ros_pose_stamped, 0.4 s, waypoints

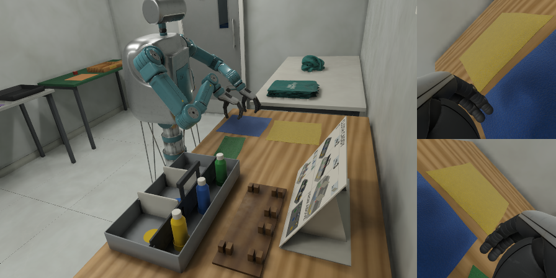R 382 -28 111, 2 -1 -100, 99 -10 2, 49, tips 15 15 125, 21 78 125, 4 78 125. L 453 186 60, 2 -1 -100, -97 24 -2, 49, tips 15 -15 125, 21 -79 125, 4 -78 125. Base. Camera 619 -1388 678, -24 86 -45, 97 23 -9
right_pose: {position: {x: 0.3816, y: -0.0282, z: 0.1111}, orientation: {x: 0.741, y: 0.671, z: 0.005, w: 0.008}}
right_gripper: {position: 0.0487}
right_thumb: {thumb_x: 0.0153, thumb_y: 0.0146, thumb_z: 0.1245}
right_index: {index_x: 0.0212, index_y: 0.0784, index_z: 0.1252}
right_middle: {middle_x: 0.0043, middle_y: 0.0782, middle_z: 0.1251}
left_pose: {position: {x: 0.4528, y: 0.1855, z: 0.0604}, orientation: {x: -0.615, y: 0.789, z: -0.008, w: 0.006}}
left_gripper: {position: 0.0485}
left_thumb: {thumb_x: 0.0152, thumb_y: -0.0149, thumb_z: 0.1245}
left_index: {index_x: 0.0213, index_y: -0.0787, index_z: 0.1254}
left_middle: {middle_x: 0.0040, middle_y: -0.0782, middle_z: 0.1253}
base: {forward: 0.0000, left: 0.0000, turn_left: 0.000}

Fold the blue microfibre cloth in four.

right_pose: {position: {x: 0.3812, y: -0.0305, z: 0.1112}, orientation: {x: 0.741, y: 0.671, z: 0.006, w: 0.007}}
right_gripper: {position: 0.0486}
right_thumb: {thumb_x: 0.0152, thumb_y: 0.0143, thumb_z: 0.1245}
right_index: {index_x: 0.0212, index_y: 0.0783, index_z: 0.1249}
right_middle: {middle_x: 0.0043, middle_y: 0.0783, middle_z: 0.1251}
left_pose: {position: {x: 0.4525, y: 0.1834, z: 0.0610}, orientation: {x: -0.615, y: 0.789, z: -0.006, w: 0.007}}
left_gripper: {position: 0.0481}
left_thumb: {thumb_x: 0.0150, thumb_y: -0.0149, thumb_z: 0.1243}
left_index: {index_x: 0.0210, index_y: -0.0781, index_z: 0.1247}
left_middle: {middle_x: 0.0040, middle_y: -0.0789, middle_z: 0.1255}
base: {forward: 0.0009, left: 0.0088, turn_left: 0.005}
